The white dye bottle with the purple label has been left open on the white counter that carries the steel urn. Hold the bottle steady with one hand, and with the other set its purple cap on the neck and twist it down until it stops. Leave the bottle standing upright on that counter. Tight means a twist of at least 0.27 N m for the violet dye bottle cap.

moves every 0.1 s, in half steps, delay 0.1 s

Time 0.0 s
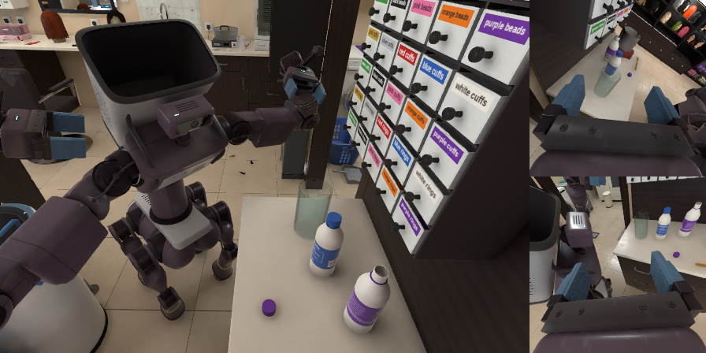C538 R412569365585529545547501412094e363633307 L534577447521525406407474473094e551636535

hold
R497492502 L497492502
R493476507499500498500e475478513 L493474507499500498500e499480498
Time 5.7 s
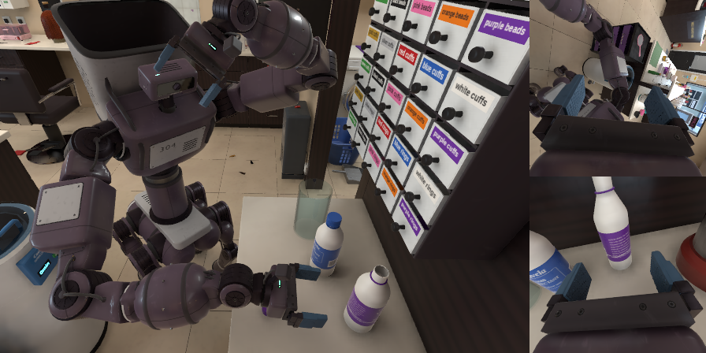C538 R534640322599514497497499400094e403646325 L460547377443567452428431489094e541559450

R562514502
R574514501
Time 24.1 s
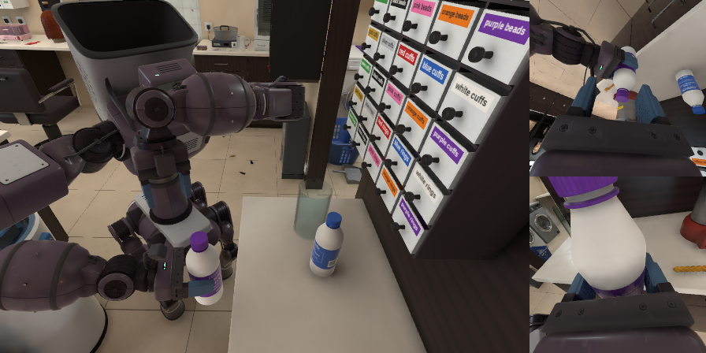C538 R476632334597514521521501402067e346602318 L454594348508596472584509554062e514569414

R612484483500504500500
R613490482500504500500
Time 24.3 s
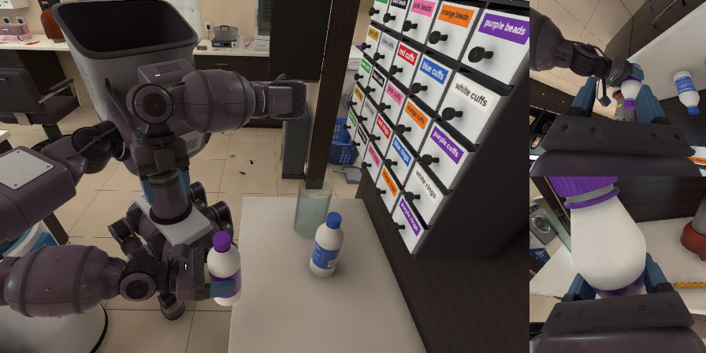C538 R490630332597514520520501402067e361608314 L454594350508595471583510555062e515568415

R612494483500506500500 L500502500
R612498483500506500500
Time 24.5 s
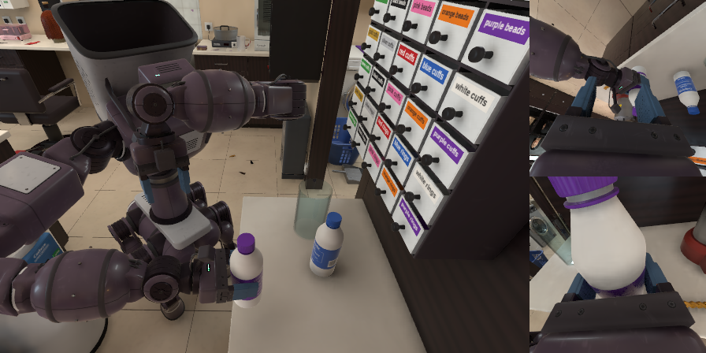C538 R502630330597514518519501402067e372612312 L454594350508595471583510555062e515568415

R612504483500508500500
R613508482500508500500e607528506
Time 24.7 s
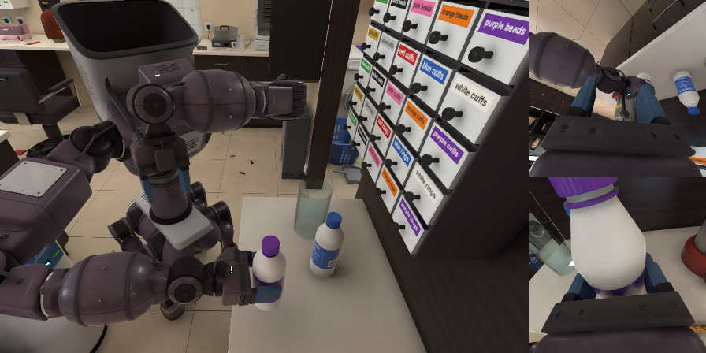C538 R514630328598514516516501401067e383616312 L454594350508595471583510555062e515568415

R612512483500508500500e607524514
R612510483500510500500e607522521
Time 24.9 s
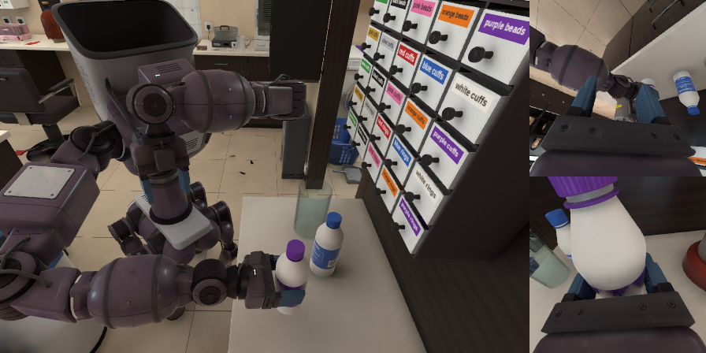C538 R526631326598514514514501401067e394618314 L454594350508595471583510555062e515568415

R609512487500510500500e607526528
R610510488500512500500e608524534
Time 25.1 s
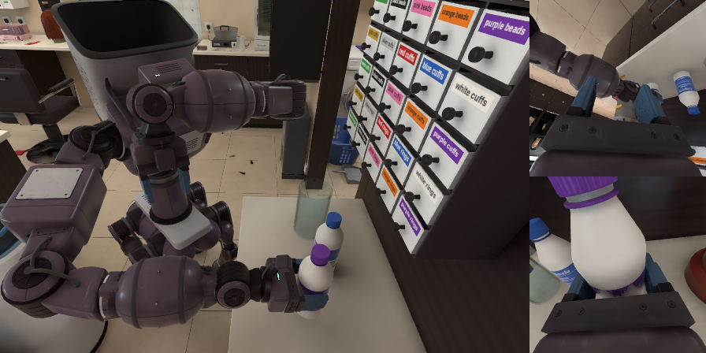C538 R537632325599514510510501401067e406620316 L454594350508595471583510555062e515568415

R609510489500512500500e606518543
R597516494500512500500e596518544
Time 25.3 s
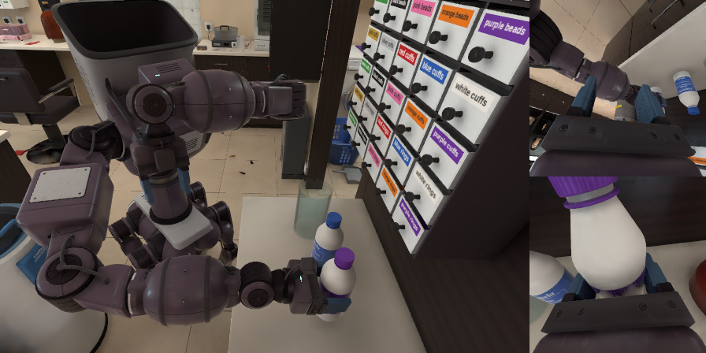C538 R549634324599514506506501400067e417621320 L454594350508595471583510555062e515568415

R580522496500510500500e582518546
R556538496500508500500e560528540
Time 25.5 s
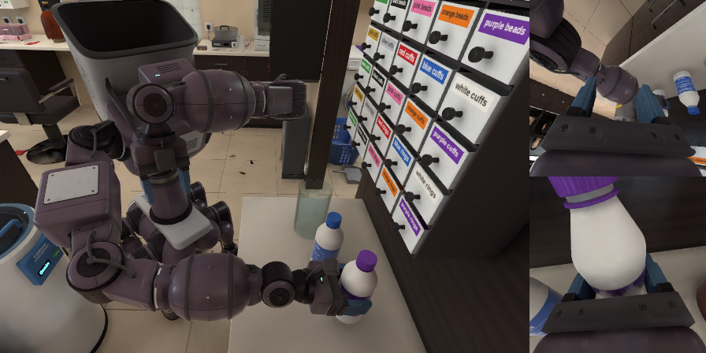C538 R557636324599514503503501400067e426622325 L454594350508595471583510555062e515568415

R536542494500508500500e541530531
R517542497e522528520
